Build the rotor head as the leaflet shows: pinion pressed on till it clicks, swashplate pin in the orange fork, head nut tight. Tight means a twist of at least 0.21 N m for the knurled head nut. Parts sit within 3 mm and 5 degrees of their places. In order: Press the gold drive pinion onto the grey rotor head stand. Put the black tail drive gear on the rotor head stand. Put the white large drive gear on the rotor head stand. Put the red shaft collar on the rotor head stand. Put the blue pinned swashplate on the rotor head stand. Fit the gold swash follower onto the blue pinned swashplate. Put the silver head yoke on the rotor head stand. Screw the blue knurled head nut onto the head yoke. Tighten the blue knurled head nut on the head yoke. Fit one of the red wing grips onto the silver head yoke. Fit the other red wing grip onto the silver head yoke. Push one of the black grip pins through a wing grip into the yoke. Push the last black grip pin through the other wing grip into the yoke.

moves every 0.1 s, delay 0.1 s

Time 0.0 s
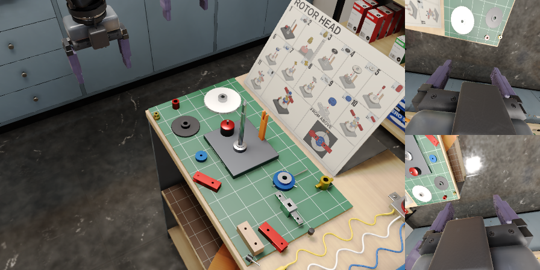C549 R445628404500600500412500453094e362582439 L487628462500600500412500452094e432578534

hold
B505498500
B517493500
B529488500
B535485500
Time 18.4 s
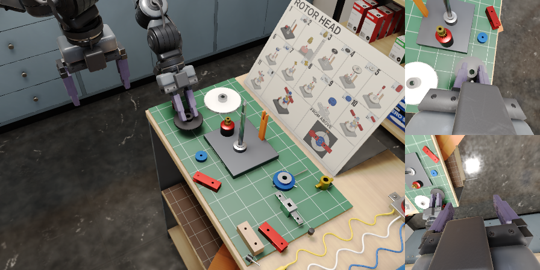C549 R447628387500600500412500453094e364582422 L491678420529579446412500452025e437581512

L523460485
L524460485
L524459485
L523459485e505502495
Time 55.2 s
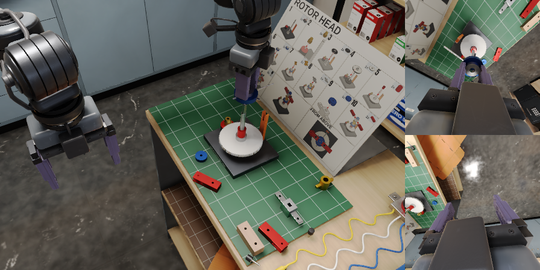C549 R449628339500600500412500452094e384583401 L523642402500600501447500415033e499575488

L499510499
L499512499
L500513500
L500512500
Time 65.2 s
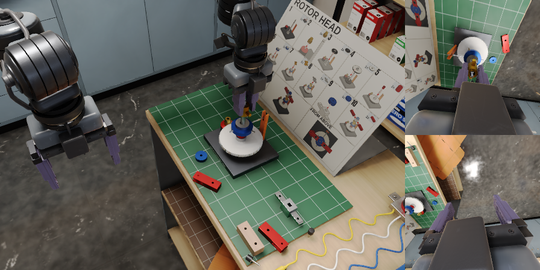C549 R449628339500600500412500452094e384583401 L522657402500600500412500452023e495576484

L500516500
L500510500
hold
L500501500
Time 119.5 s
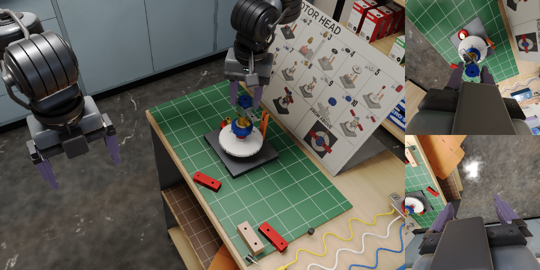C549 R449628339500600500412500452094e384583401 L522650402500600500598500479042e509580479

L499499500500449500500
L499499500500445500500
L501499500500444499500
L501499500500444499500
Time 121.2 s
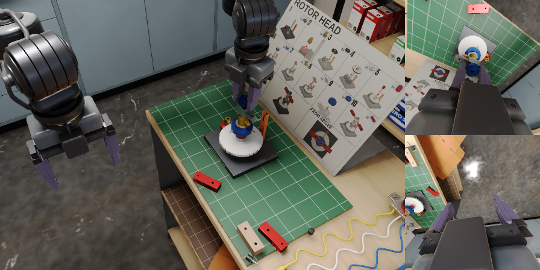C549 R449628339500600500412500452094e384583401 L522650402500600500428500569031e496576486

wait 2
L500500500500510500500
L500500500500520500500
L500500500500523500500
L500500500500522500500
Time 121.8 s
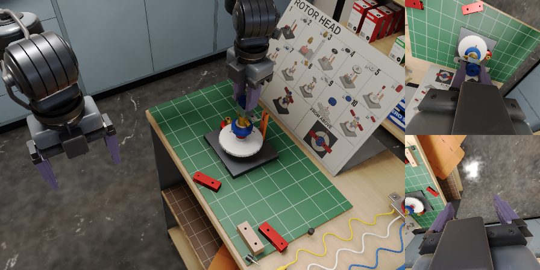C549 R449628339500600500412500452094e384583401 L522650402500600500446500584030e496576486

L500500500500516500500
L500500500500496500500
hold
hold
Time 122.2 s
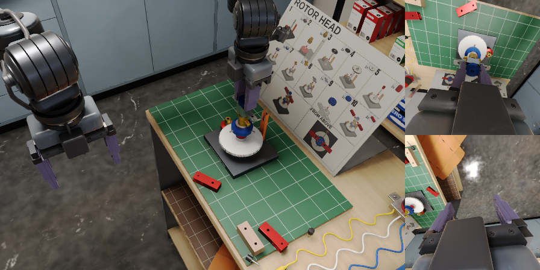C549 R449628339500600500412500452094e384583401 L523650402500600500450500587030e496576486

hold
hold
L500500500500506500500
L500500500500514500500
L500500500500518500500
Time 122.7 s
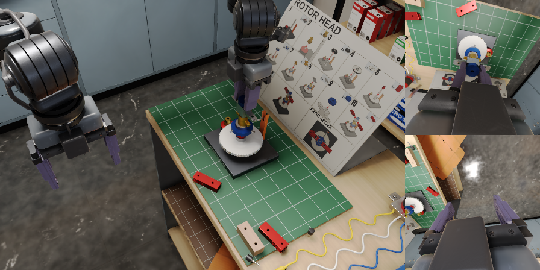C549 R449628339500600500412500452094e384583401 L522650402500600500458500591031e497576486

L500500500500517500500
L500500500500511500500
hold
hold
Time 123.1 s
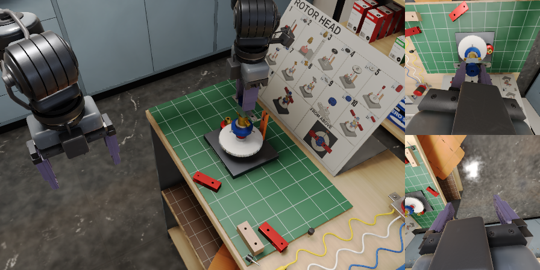C549 R449628339500600500412500452094e384583401 L523650402500600500472500596031e497576486

hold
hold
L500500500500501500500
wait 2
L500500500500510500500
L500500500500519500500
L500500500500523500500
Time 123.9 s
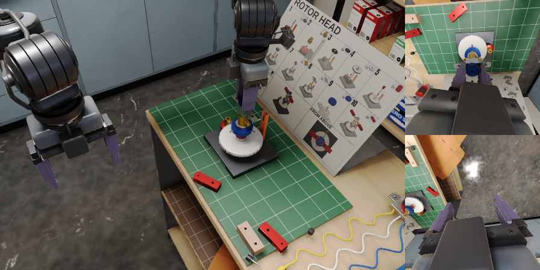C549 R449628339500600500412500452094e384583401 L523650402500600500482500598031e498576486

L500500500500523500500
L500500500500521500500
L500500500500522500500
L499500500500523500500
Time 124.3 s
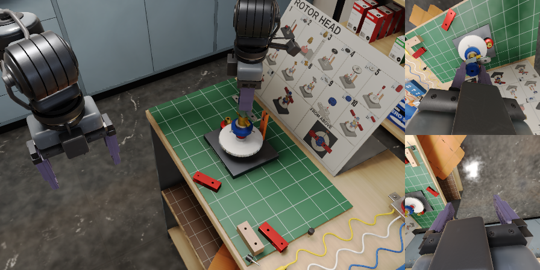C549 R449628339500600500412500452094e384583401 L523650402500600500514500599031e499577485

L500500500500523501500
L500500500501523501500
L500500501501522500500
L500500500500522500500
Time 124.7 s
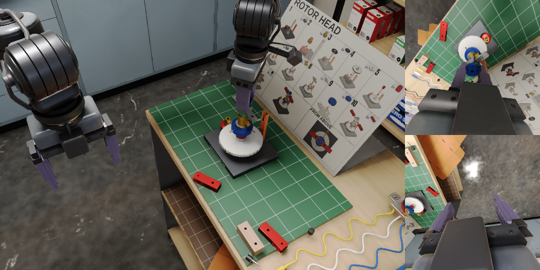C549 R449628339500600500412500452094e384583401 L522650402500600501544500590031e499578483

L500500500500522500500
L500500500500523500500
L501500500500522500500
L500500500500516500500
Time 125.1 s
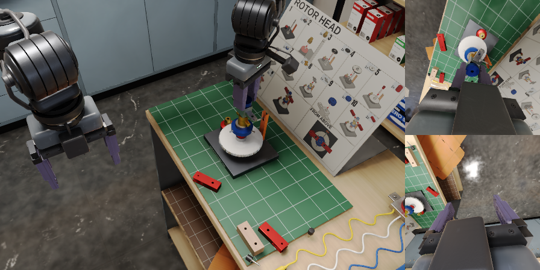C549 R449628339500600500412500452094e384583401 L523650402500600500574500568031e502578482

L500500501500510500500
L500500501500508500500
L500500500500507500500
L501500500500507500500
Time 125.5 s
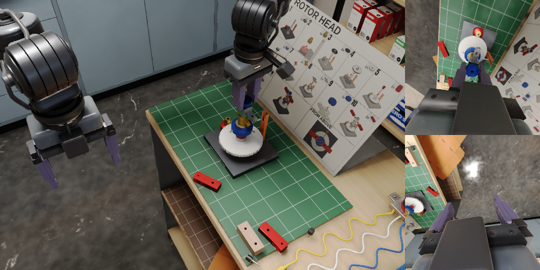C549 R449628339500600500412500452094e384583401 L522650402500600500584500555030e503579482

L501500500501508500500
L500500500501514500500e499501498
L500500500500520500500
L500500501500523500500
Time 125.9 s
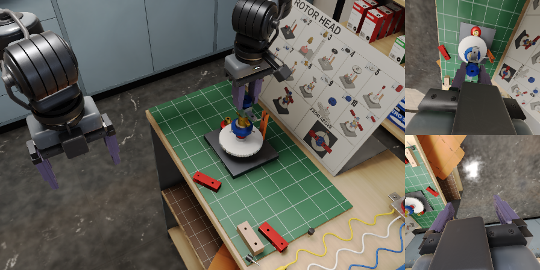C549 R449628339500600500412500452094e384583401 L522650402500600501591500541031e504579481

L500500501500522500500
L501500500500516500500
L501500500500510500500
L500500500500508500500
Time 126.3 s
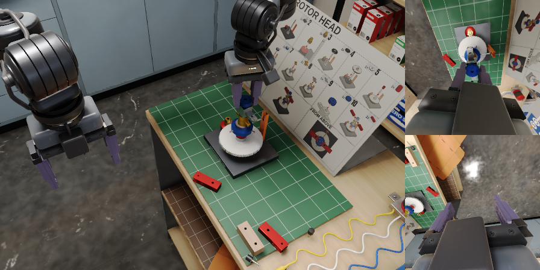C549 R449628339500600500412500452094e384583401 L522650402500600500599500514031e506579480

L500500500500508500500
L500500500500507500500
L500500500500508500500
L500500500500513500500e501502497
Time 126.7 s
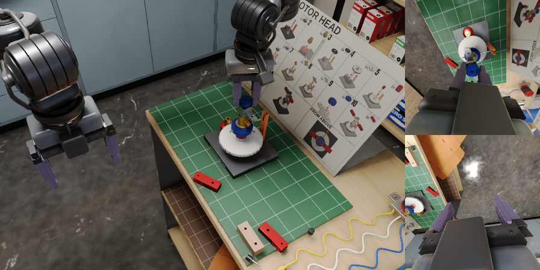C549 R449628339500600500412500452094e384583401 L522650402500600500600500503030e508580479

L500500500501518500500e499502497
L500500500501513500500
L500500500500506500500e501500501
hold
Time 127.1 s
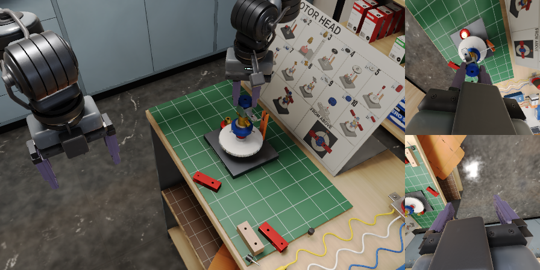C549 R449628339500600500412500452094e384583401 L522650402500600501599500485031e507580478

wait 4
L500500500500501500511
hold
hold
hold
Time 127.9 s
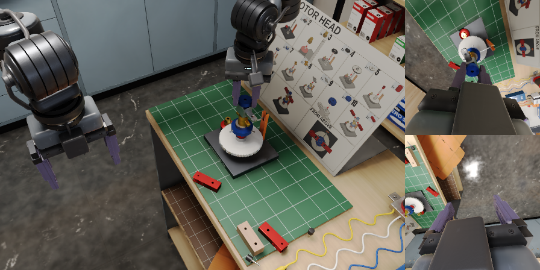C549 R449628339500600500412500452094e384583401 L522650402500600500599500484030e508580479

hold
hold
hold
hold
L500500500500487500500
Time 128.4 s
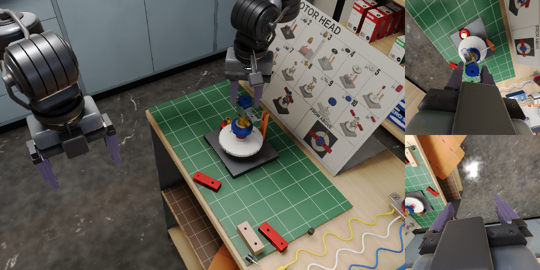C549 R449628339500600500412500452094e384583401 L522650402500600500599500484041e508580479

L500500500500464500500
L500500500500448500500
L500500500500444500500
L500500499499444499500
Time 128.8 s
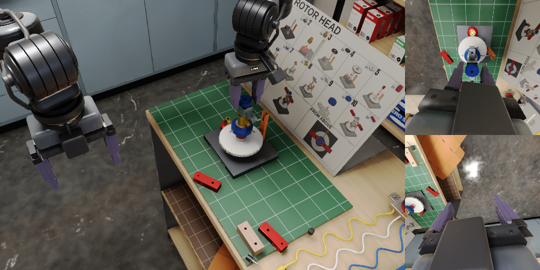C549 R449628339500600500412500452094e384583401 L522650402499600501586500551041e500579481

L500500500500444499500
L501499501500444499500
L500499499499444499500
L501500500500444500500
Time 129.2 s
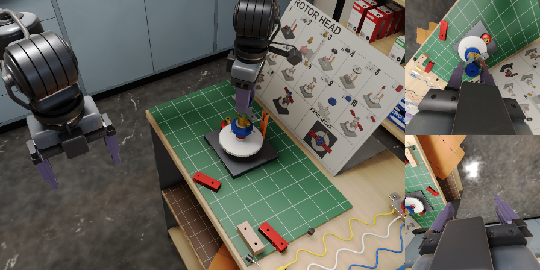C549 R449628339500600500412500452094e384583401 L523650402500600500516500599041e498577485

L500500500500444500500
L499500499500444499483
L501500501500445499500
L501500500499457500500
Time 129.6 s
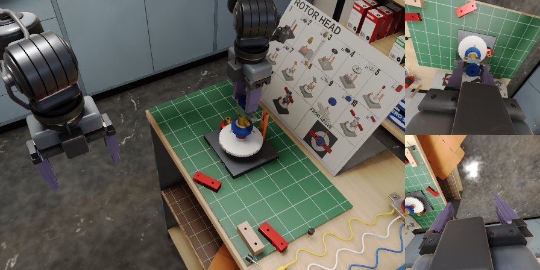C549 R449628339500600500412500452094e384583401 L523650402500600500435500576036e496576486

L499500500500480500500
L500500499
L500500499500500500500
L500500499500500500491
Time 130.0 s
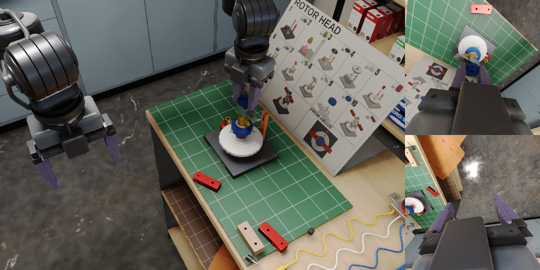C549 R449628339500600500412500452094e384583401 L523650402500600500422500563031e496576486

hold
hold
L500500499499510500500
L500500499499520500500
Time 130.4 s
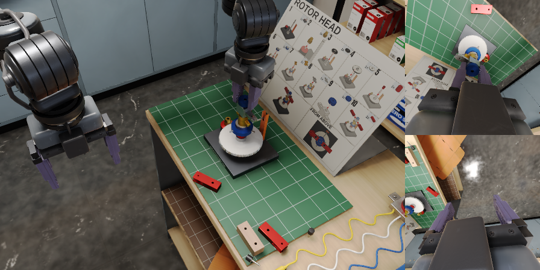C549 R449628339500600500412500452094e384583401 L522650402500600500426500567031e496576486

L501500500500523500500
L501500500500523500500
L501500500500517500500
L501500500500511500500
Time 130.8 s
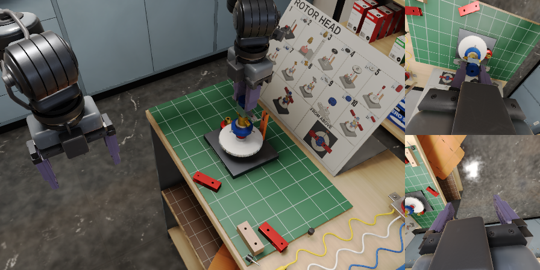C549 R449628339500600500412500452094e384583401 L523650402500600500450500587030e496576486

L500500500500508500500
L500500499500508499500
L500500500500498500500
hold
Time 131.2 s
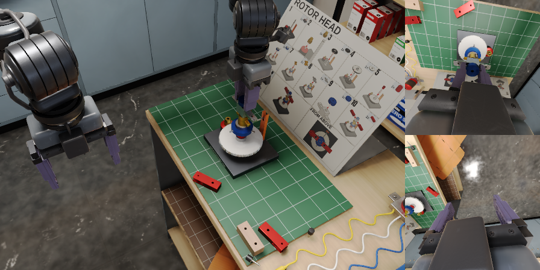C549 R449628339500600500412500452094e384583401 L523650402500600500455500589030e496576486

hold
hold
hold
L500500500500507500500
L500500500500514500500
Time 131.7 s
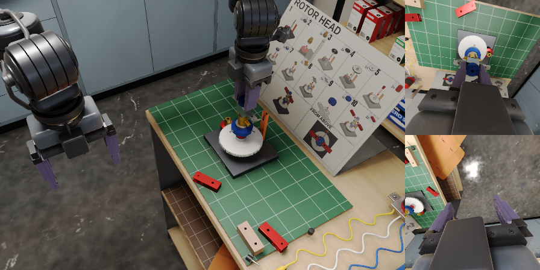C549 R449628339500600500412500452094e384583401 L523650402500600500454500589030e496576486

L500500500500518500500
L500500500500518500500
L500500500500511500500
hold
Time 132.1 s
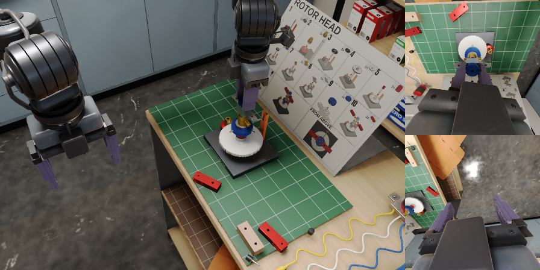C549 R449628339500600500412500452094e384583401 L523650402500600500476500597031e496576485

hold
hold
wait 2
L500500500500510500500
L500500500500519500500
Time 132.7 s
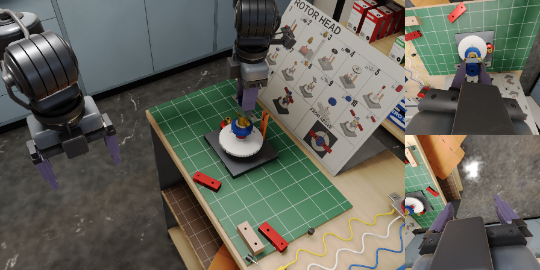C549 R449628339500600500412500452094e384583401 L523650402500600500483500599031e497576485

L500500500500522500500
L500500500500522500500
L500500500500522500500
L500500500500522500500
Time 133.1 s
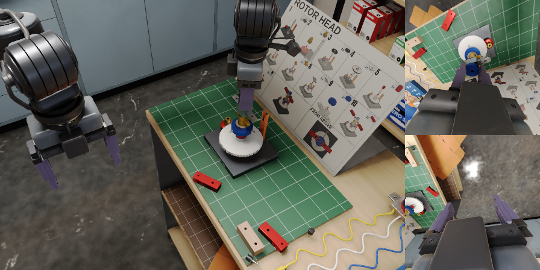C549 R449628339500600500412500452094e384583401 L523650402500600500511500599031e498577485

L500500501500517500500
L500500501500511500500
L500500501500508500500
L500500501500508500500
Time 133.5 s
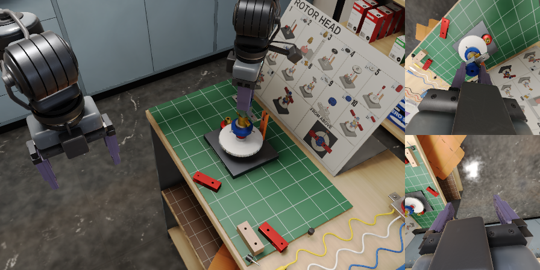C549 R449628339500600500412500452094e384583401 L523650402500600500533500594031e499577484

L500500501500508501500
L501500501501508500500
L500500501501513500500
L501500501500519500500
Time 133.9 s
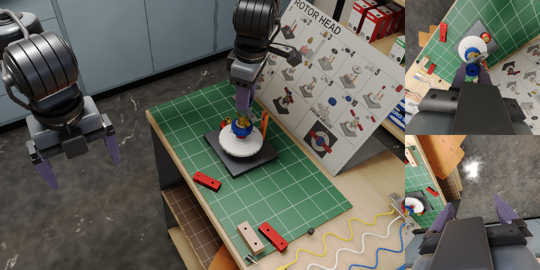C549 R449628339500600500412500452094e384583401 L523650402500600500548500587030e499578483

L500500501500521500500
L500500501500523500500
L500500501500524500500
L501500501500522500500
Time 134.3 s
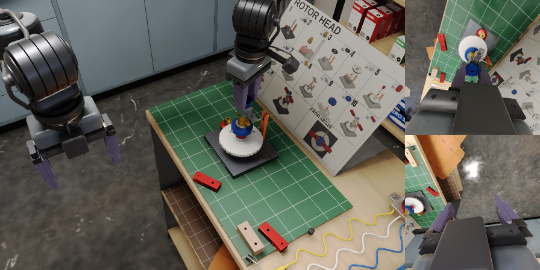C549 R449628339500600500412500452094e384583401 L522650402500600500574500567031e502578482

L501500501501516500500
L501500501501510500500
L501500501500508500500
L501500501500508500500
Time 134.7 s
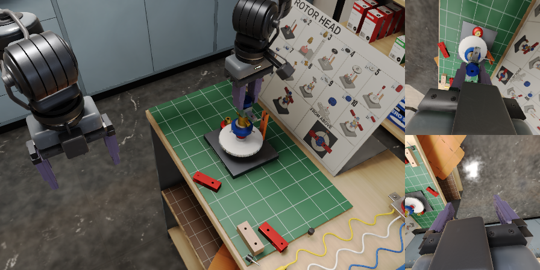C549 R449628339500600500412500452094e384583401 L522650402500600500585500552030e502579481

L501500501500507500500
L501500501500508500500
L501500501501514500500e502502499
L501500501501519500500
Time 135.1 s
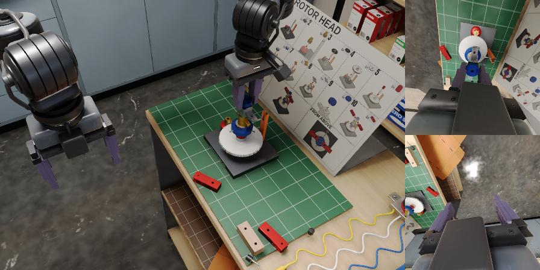C549 R449628339500600500412500452094e384583401 L523650402499600500592501540031e503579480

L501500501500517500500
L501500500500492500500
hold
hold
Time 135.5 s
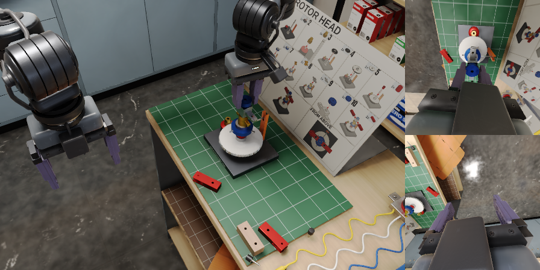C549 R449628339500600500412500452094e384583401 L522650402499600500592501539031e502579479

hold
hold
L501500499499507500500
L501500499499514500500
L501500500500518499500
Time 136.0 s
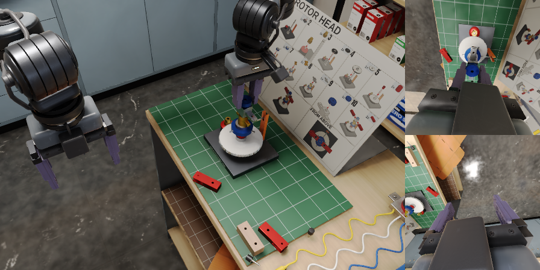C549 R449628339500600500412500452094e384583401 L522650402499600500594501533031e504579479

L501500500500517499500
L500500501500511500500
hold
hold
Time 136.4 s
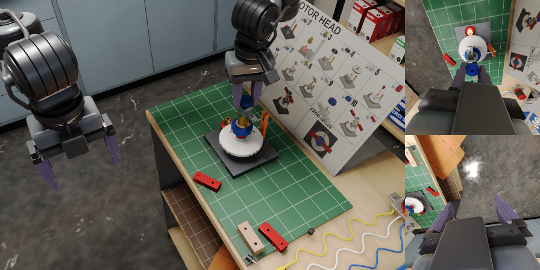C549 R449628339500600500412500452094e384583401 L522650402500600499599501515031e507580479

hold
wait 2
L501500501501508500500e494501498
L501500501500515500500
L501500500500517500500e501501499
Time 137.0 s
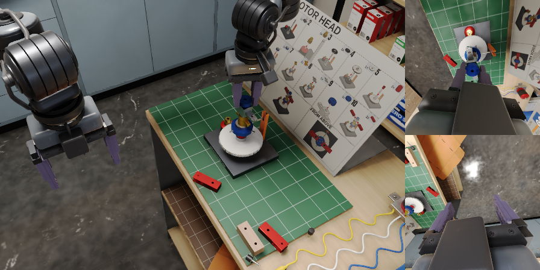C549 R449628339500600500412500452094e384583401 L522650402499600500600501507031e507580479

L501500500500516500500
L501500500500510500500
L500500500500496500500
hold
